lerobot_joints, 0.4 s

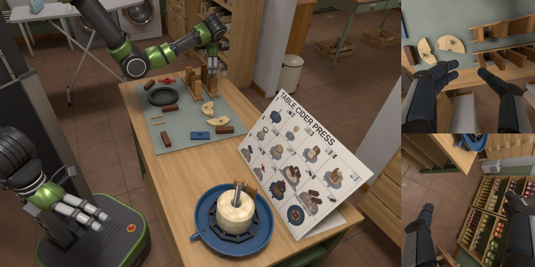R joints -8 -17 133 0 -106 0, 458 -169 220, 76 10 -64, 63 9 77, 126, tips 0 -75 146, 12 74 147, -12 74 147. L joints 55 19 91 -34 -92 -119, 334 676 179, 2 -3 -100, -53 85 -4, 34, tips 0 26 145, 12 -25 147, -12 -25 147. Torso joints 748. Base. Camera 818 -306 773, -36 65 -67, 87 49 1
{"right_j1.pos": -7.6, "right_j2.pos": -16.6, "right_j3.pos": 132.8, "right_j4.pos": 0.1, "right_j5.pos": -105.9, "right_j6.pos": -0.1, "right_grip.pos": 100, "right_thumb_x.pos": 0.0, "right_thumb_y.pos": -74.9, "right_thumb_z.pos": 145.6, "right_index_x.pos": 11.5, "right_index_y.pos": 73.7, "right_index_z.pos": 146.7, "right_middle_x.pos": -11.5, "right_middle_y.pos": 73.7, "right_middle_z.pos": 146.7, "left_j1.pos": 54.6, "left_j2.pos": 18.8, "left_j3.pos": 90.6, "left_j4.pos": -34.5, "left_j5.pos": -92.3, "left_j6.pos": -119.1, "left_grip.pos": 27, "left_thumb_x.pos": 0.0, "left_thumb_y.pos": 26.2, "left_thumb_z.pos": 145.3, "left_index_x.pos": 11.5, "left_index_y.pos": -25.4, "left_index_z.pos": 146.6, "left_middle_x.pos": -11.5, "left_middle_y.pos": -25.3, "left_middle_z.pos": 146.8, "t1.pos": 748.2, "forward.pos": 0.0, "left.pos": 0.0, "turn_left.pos": 0.0}

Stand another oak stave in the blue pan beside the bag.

{"right_j1.pos": -7.6, "right_j2.pos": -16.5, "right_j3.pos": 132.8, "right_j4.pos": 0.1, "right_j5.pos": -105.9, "right_j6.pos": -0.1, "right_grip.pos": 100, "right_thumb_x.pos": 0.0, "right_thumb_y.pos": -74.8, "right_thumb_z.pos": 145.6, "right_index_x.pos": 11.5, "right_index_y.pos": 73.6, "right_index_z.pos": 146.8, "right_middle_x.pos": -11.5, "right_middle_y.pos": 73.6, "right_middle_z.pos": 146.8, "left_j1.pos": 67.5, "left_j2.pos": 29.1, "left_j3.pos": 72.9, "left_j4.pos": -35.9, "left_j5.pos": -85.2, "left_j6.pos": -115.7, "left_grip.pos": 28, "left_thumb_x.pos": 0.0, "left_thumb_y.pos": 26.4, "left_thumb_z.pos": 145.3, "left_index_x.pos": 11.5, "left_index_y.pos": -25.6, "left_index_z.pos": 146.5, "left_middle_x.pos": -11.5, "left_middle_y.pos": -25.9, "left_middle_z.pos": 146.7, "t1.pos": 748.2, "forward.pos": -0.2, "left.pos": 0.1, "turn_left.pos": 0.0}
